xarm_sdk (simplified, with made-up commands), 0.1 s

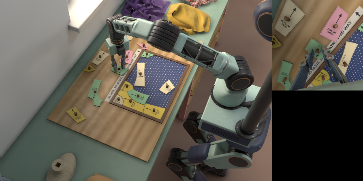R 571 -30 39, 0 0 -100, -65 -76 0, 28. Base. Camera 62 887 1220, 25 -55 -80, -91 -42 0
arm.set_servo_cartesian([571.0, -29.6, 39.3, 179.8, 0.0, -40.5])
arm.set_gripper_position(172)
base.move(0.0, 0.0, 0.0)

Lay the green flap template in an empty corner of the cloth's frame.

arm.set_servo_cartesian([570.8, -29.4, 39.5, 179.7, 0.0, -40.5])
arm.set_gripper_position(0)
